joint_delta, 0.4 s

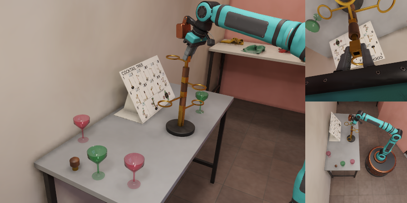R joints 1 -4 88 3 74 -7, 697 0 388, 38 4 -92, -11 99 0, 24. Camera -118 902 707, 69 -59 -42, -64 -77 4

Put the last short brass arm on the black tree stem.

R501495534501470498495
